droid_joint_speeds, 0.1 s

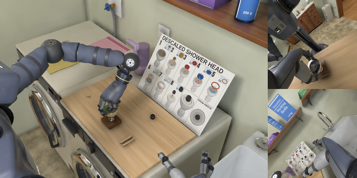R joints 16 23 34 140 63 -82 82, 457 -273 316, 50 86 -10, 86 -51 -7, 96, tips 15 -12 123, 21 106 124, 4 106 125, -13 107 122, -28 104 102. L joints 94 31 -100 75 125 -106 -127, 495 184 107, 0 0 -100, 99 14 0, 53, tips 15 -12 124, 24 -81 125, 6 -81 125, -10 -43 56, -22 -42 51. Torso joints 668. Camera 88 -569 930, 44 63 -64, 82 -57 0

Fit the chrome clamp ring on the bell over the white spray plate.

[0.00, 0.00, -0.01, 0.00, -0.01, 0.00, 0.01, 0.00, 0.000, 0.000, 0.000, 0.000, 0.000, 0.000, 0.000, 0.000, 0.000, 0.000, 0.000, 0.000, 0.000, 0.000, 0.000, -0.03, 0.05, 0.03, -0.03, 0.07, 0.03, 0.07, 0.58, 0.000, 0.060, 0.000, 0.000, -0.040, 0.000, 0.000, -0.040, 0.000, 0.000, 0.000, 0.000, 0.000, 0.000, 0.000, 0.000]
